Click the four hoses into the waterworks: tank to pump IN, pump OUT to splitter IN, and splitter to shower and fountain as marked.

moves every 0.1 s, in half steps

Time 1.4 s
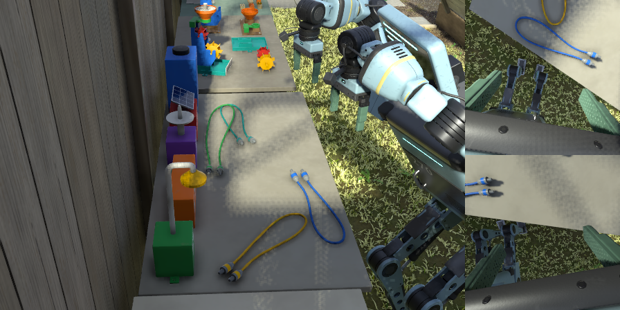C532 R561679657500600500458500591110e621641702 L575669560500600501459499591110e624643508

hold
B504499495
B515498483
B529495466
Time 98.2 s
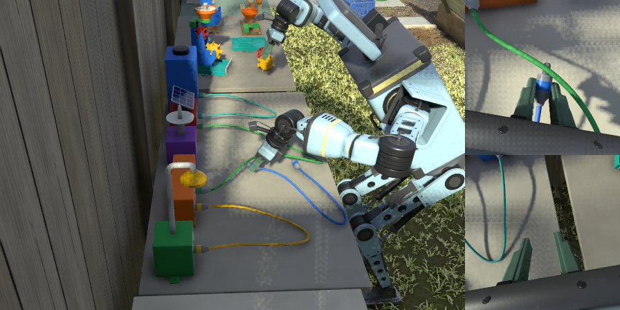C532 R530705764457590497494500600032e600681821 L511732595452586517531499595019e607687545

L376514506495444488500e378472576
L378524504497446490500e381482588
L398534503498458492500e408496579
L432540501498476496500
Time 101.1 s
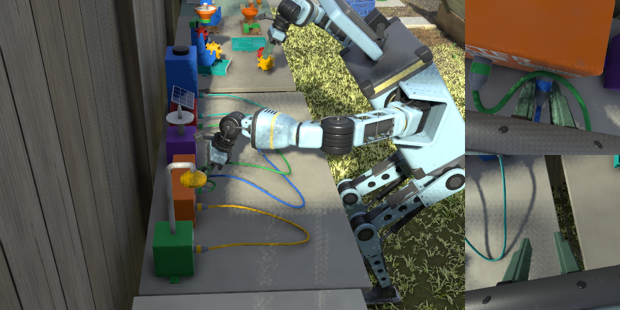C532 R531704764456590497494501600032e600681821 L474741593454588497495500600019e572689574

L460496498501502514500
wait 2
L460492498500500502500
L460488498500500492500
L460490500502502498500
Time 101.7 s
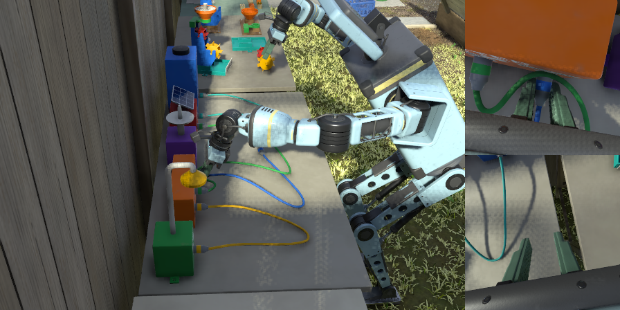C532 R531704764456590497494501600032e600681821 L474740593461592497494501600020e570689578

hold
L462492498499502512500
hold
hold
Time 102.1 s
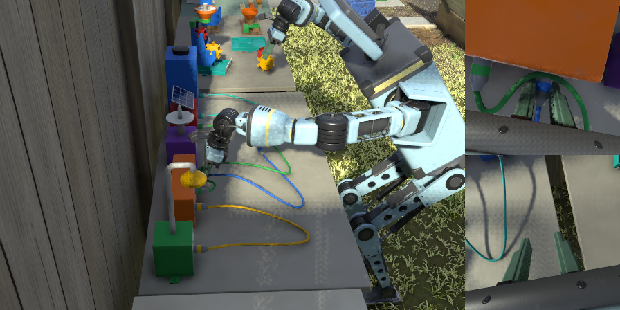C532 R531704764456590497494501600032e600681821 L474740593463593498495500600019e569689579

L462492500499496518500e498490502
L462494502499490522500
L462494502501492520500
hold
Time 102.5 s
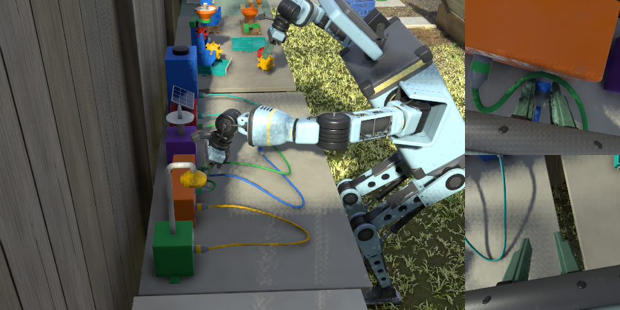C532 R531704764456590497494501600032e600681821 L474741593459591496491500600019e570687578

hold
L460492498499510516500
L460492494499520516500
L460492496501516514500
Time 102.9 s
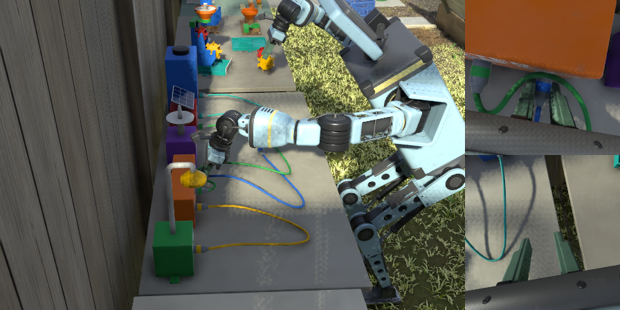C532 R531704764456590497494501600032e600681821 L473741593458591499498500600019e571688577

hold
hold
L474492499499504510500
L486494497500504508500
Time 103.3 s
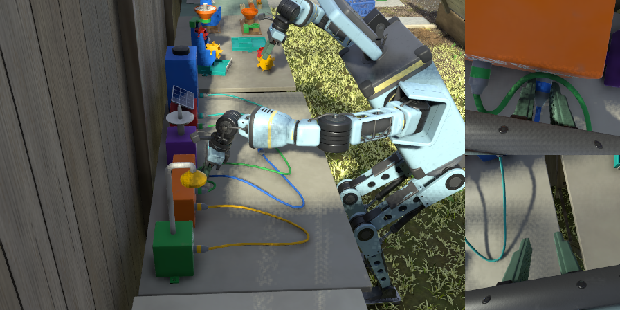C532 R531704764456590497494501600032e600681821 L473741593458591499498500600019e571688576

L492494498500504504500
L498494500
L498496500
hold
hold
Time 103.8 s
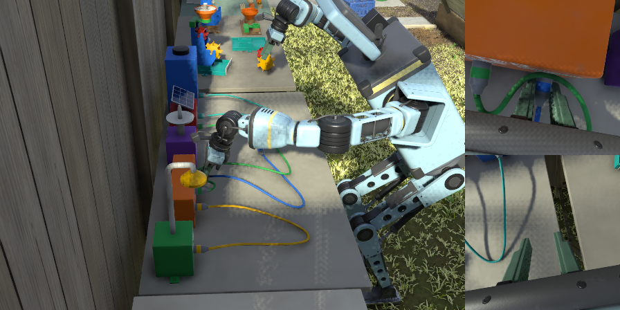C532 R530705764457590497494501600032e600681821 L473741593458591499499500600019e572688575

L500500500500500500500
hold
hold
hold
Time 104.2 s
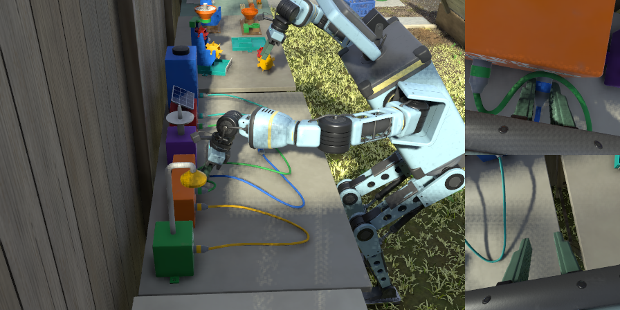C532 R530705764457590497494501600032e600681821 L474741593458591499498500600019e572688575

L500500498500500500513
hold
hold
hold
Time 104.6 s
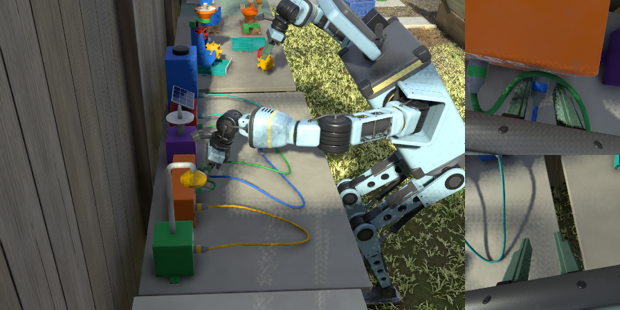C532 R530705764457590497494501600032e600681821 L474741594458591499499500600031e572688575

hold
L506500492
L514498491500500504500
L522500491500498504500
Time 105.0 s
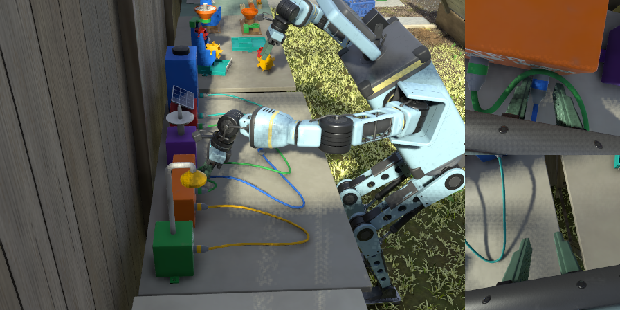C532 R530705764457590497494501600032e600681821 L475740594456590500499500600032e573688573

L530502494500494504500
L528502497500494504500
L520502501
L512502501500498500500
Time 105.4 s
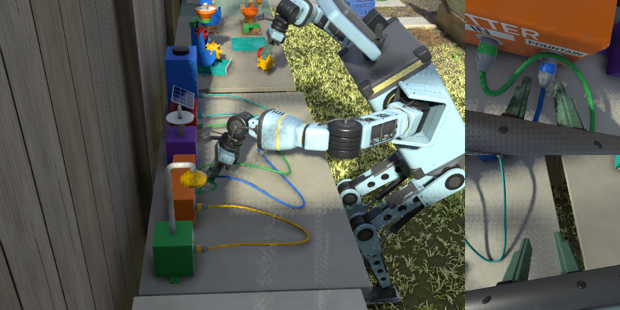C532 R530705764457590497494501600032e600681821 L480741593454589498496500600032e578687567

hold
L502500500500500500500
hold
L500500500500500500468
hold
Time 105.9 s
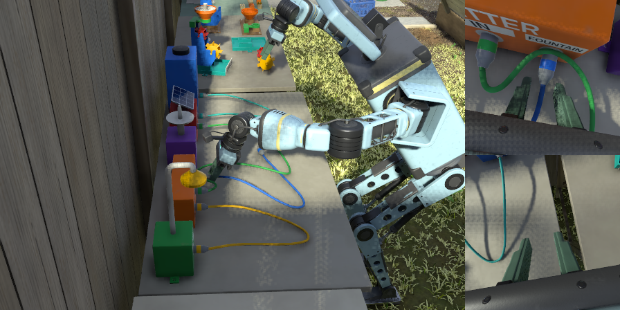C532 R530705764457590497494501600032e600681821 L481741593454589498495500600027e578687567

hold
hold
hold
L494500500500500502500
L484500499
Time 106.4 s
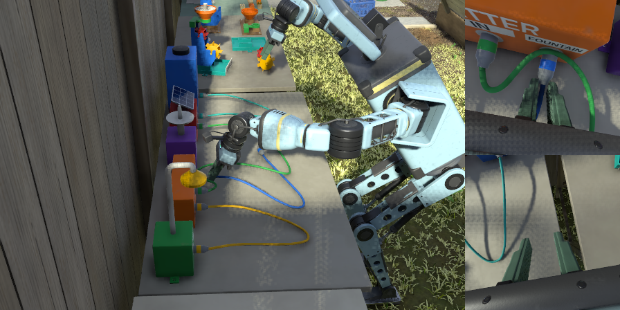C532 R530705764457590497494501600032e600681821 L481741593454589498495500600013e578687567

L476500499500500504500
L470500498500500508500
L464500498499500510500
L460500498
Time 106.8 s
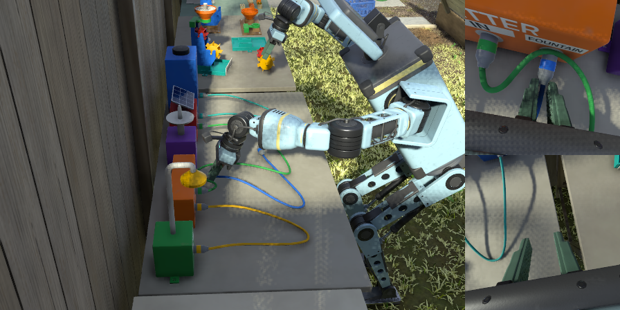C532 R531704764456590497494501600032e600681821 L481741593455589498495500600013e577688568

L458500496499500512500
hold
hold
L474500499499500510500
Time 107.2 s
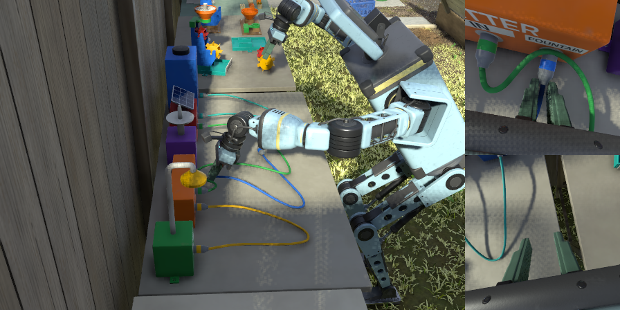C532 R531704764456590497494501600032e600681821 L481741593455589498495500600013e577688568

L488500499500500508500e506494492
L496500500500500506500e506490492
L500502500500500502500e504496496
L502500502
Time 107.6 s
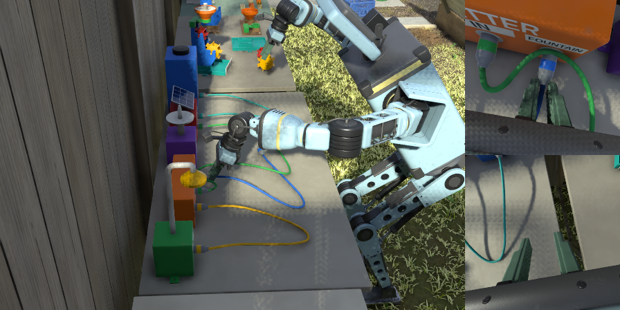C532 R530705764457590497494501600032e600681821 L481741593454589498495500600013e578686567

hold
hold
hold
L500500500500500500517
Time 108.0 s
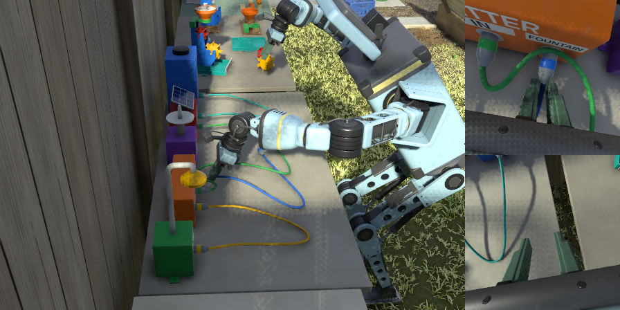C532 R530705764457590497494501600032e600681821 L481741593454589498495500600012e578686567

hold
hold
hold
hold
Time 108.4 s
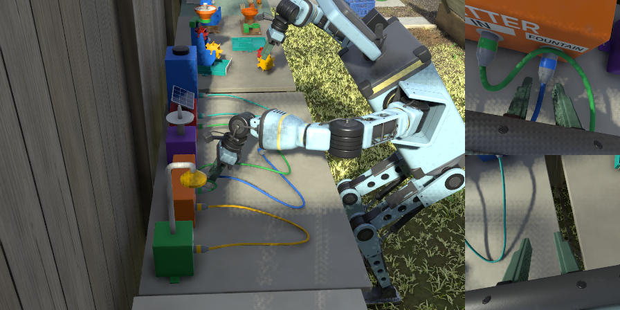C532 R530705764457590497494501600032e600681821 L481741593454589498495500600030e578686567

L494500500500500496500
L488500499500500494500
L480500501500500496500
L476500501
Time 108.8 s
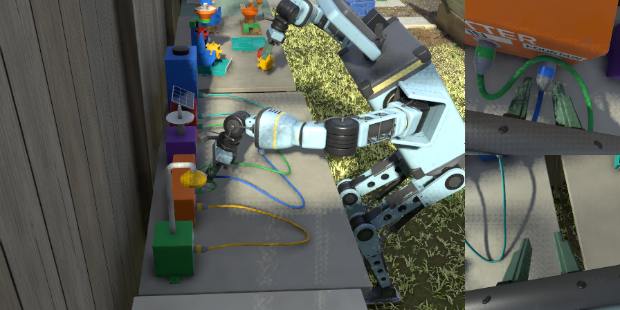C532 R530705764457590497494501600032e600681821 L478741593457590498495500600030e576687570

L480498499
L488498499
L494498500
hold
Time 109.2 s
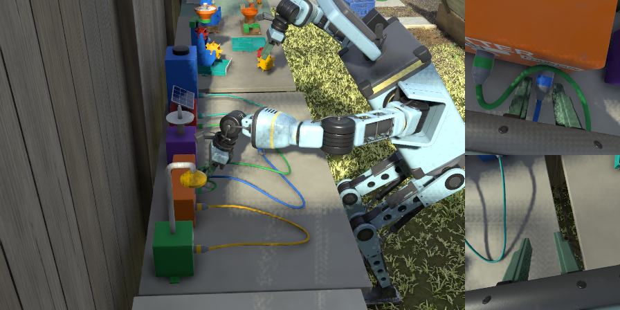C532 R530705764457590497494501600032e600681821 L476740593457590498495500600030e574687572

hold
L500500500500500500470
hold
hold
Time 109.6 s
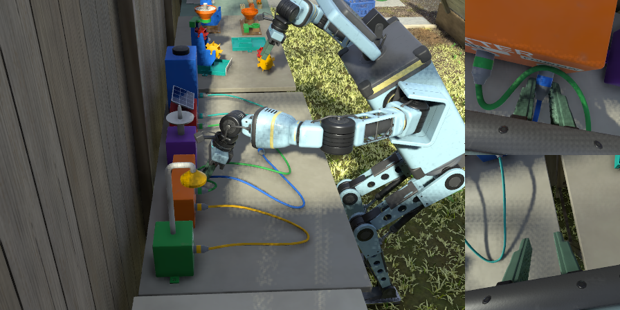C532 R530705764457590497494501600032e600681821 L476740593457590498495500600019e574687572

hold
hold
L510500501
L524502499500502500500
L552504495500506498500
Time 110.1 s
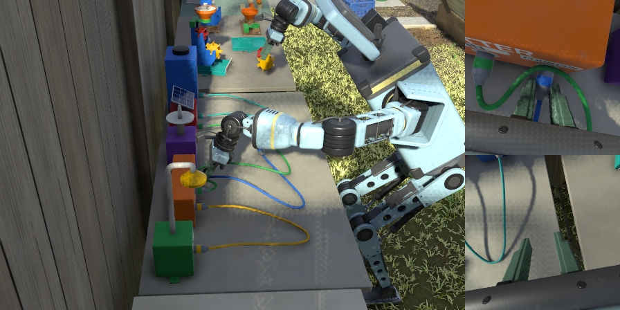C532 R529705764457590497494501600032e600681821 L476740593455589498496500600019e575687571

L583510488500512496500
L585510476500520498500e563500433
L570514472500528498500e563506441
L564518469500532498500e559512449
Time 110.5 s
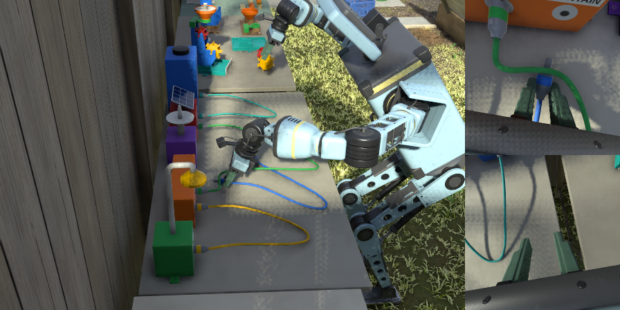C532 R530705764457590497494501600032e600681821 L494743588457590506514500599019e588688557

L562518467500534500500e561512453
L562514465502532500500
L564514465502532498500
L562512465500532500500
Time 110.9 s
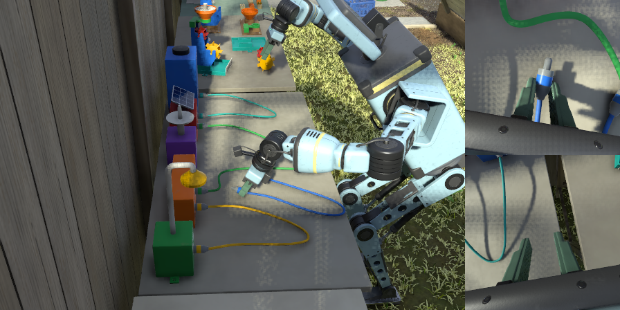C532 R530705764457590497494501600032e600681821 L508747580460590517538500593019e602691547

L560510465500532500500
L550508470500526500500
L535506478500518500500
L517504489
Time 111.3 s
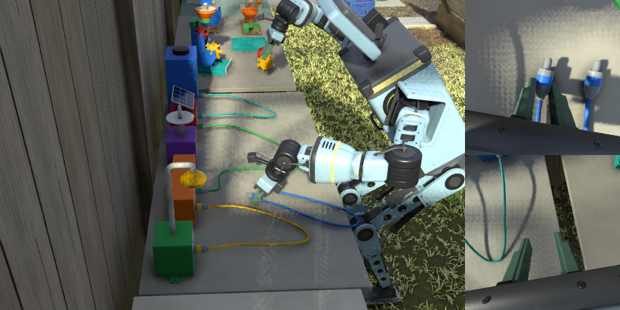C532 R530705764457590497494501600032e600681821 L518748574463590524553500585019e612694542

hold
L500500500
L500500500
L500496500
L494480504
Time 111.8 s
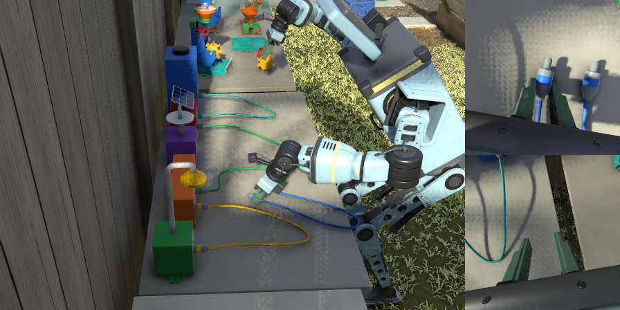C532 R530705764457590497494501600032e600681821 L518748574463590523553500585019e613694542

L486458507
L475434513498486498500
Re500502500 L463422518498472498500e465466516
L442438529500464500500e449462527
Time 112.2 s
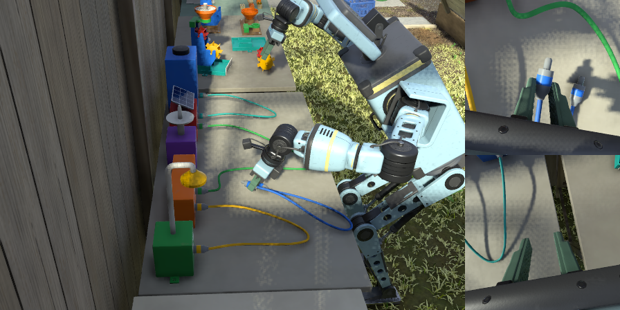C532 R530705764457590497494501600032e600681821 L512735577461590519544500590019e608689545

L426462540500460500500
L416482546500460500500
L413492548500460500500
L415496548500458500500
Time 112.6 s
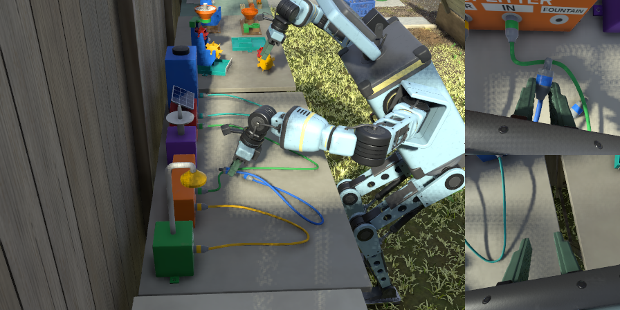C532 R530705764457590497494501600032e600681821 L495730586458590507515499599019e590684556

L420502546500460502500e422484574
L438524535500476502500
L463544520500492500500
L484552507500498500500
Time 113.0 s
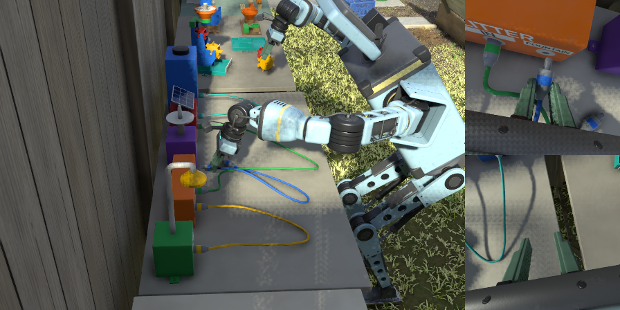C532 R530705764457590497494501600032e600681821 L481734594457590498495500600019e577684568

L498542502
L514526501
L524514501
L518506501
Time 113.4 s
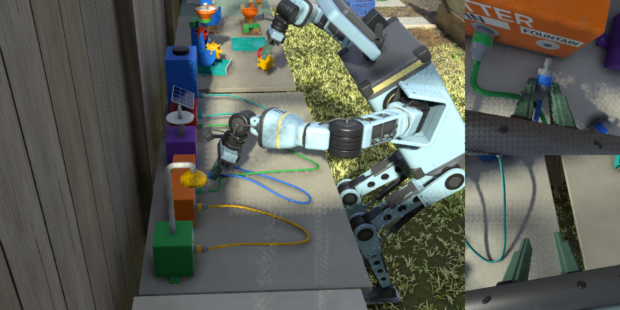C532 R530705764457590497494501600032e600681821 L483741595456590498495500600019e578686566

L506502498
hold
hold
L490496495500500494500
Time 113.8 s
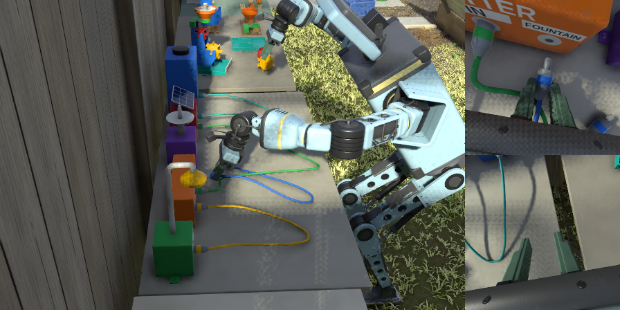C532 R530705764457590497494501600032e600681821 L484741595456590498495500600019e579687566

L481494489501500490500
L476496491500500492500
L478500497
L478498499
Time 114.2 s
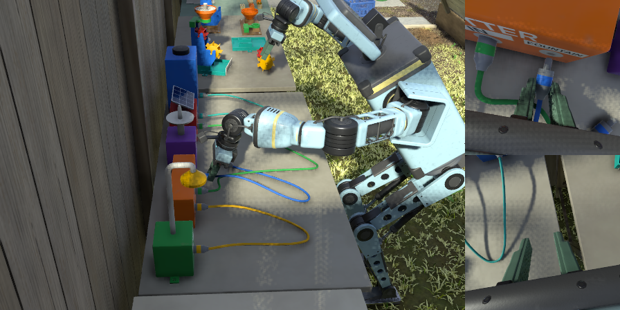C532 R530705764457590497494501600032e600681821 L480740593461592499495499600019e574687571

L476498499500500502500
L478500501500500504500
L478500499e489498515
L472500499500500506500e487498517
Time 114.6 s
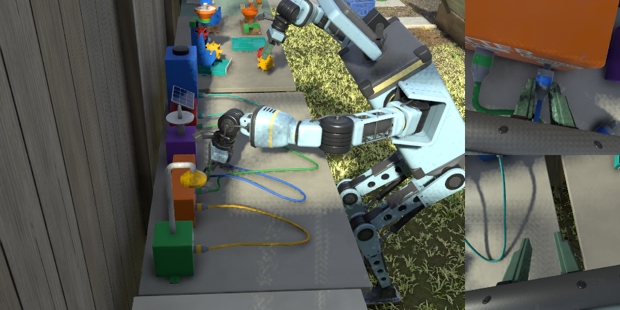C532 R530705764456590497494501600032e600681821 L476740593461592499495499600019e572687575

L470498498e491498518
L464498498499500510500e489506515
L460498498e491504516
Le493502512
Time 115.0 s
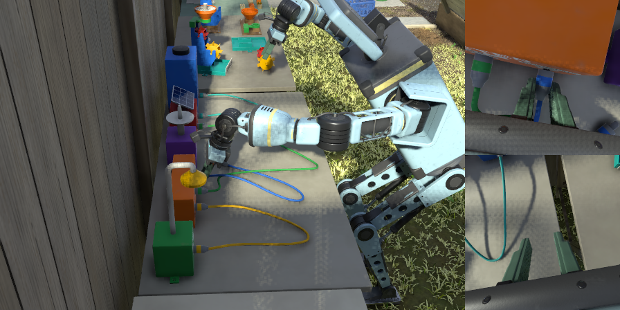C532 R531704764456590497494501600032e600682821 L475740593462592499496500600020e570688578

L468500498
hold
hold
L480500497500500508500
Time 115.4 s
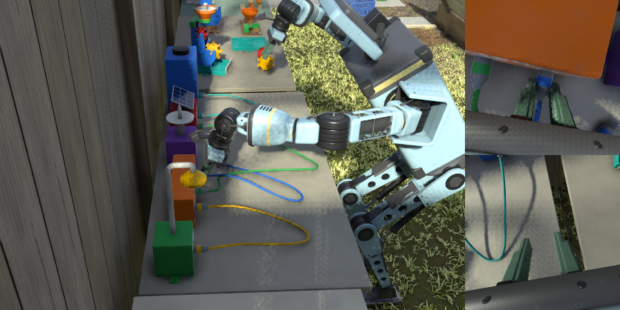C532 R531704764456590497494501600032e600681821 L474740593462593499495500600019e570687578

L492502498500500506500
L502502498500500504500
L508502500500500502500
L508502500500500500500
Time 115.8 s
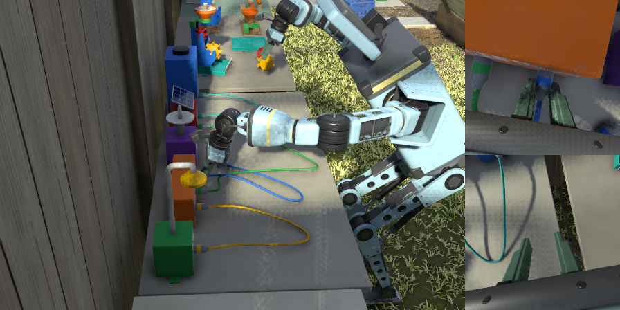C532 R530705764457590497494501600032e600681821 L474740593461592498495500600019e571687576

hold
hold
L502498500500500500500 B500500500
hold
hold
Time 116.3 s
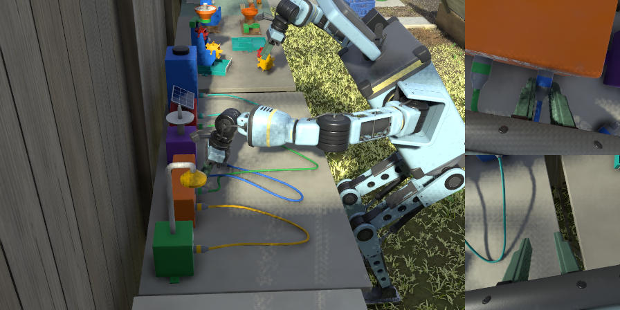C532 R530705764457590497494501600032e600681821 L474740593461592498495500600019e571687576

hold
L500500500
hold
hold
hold
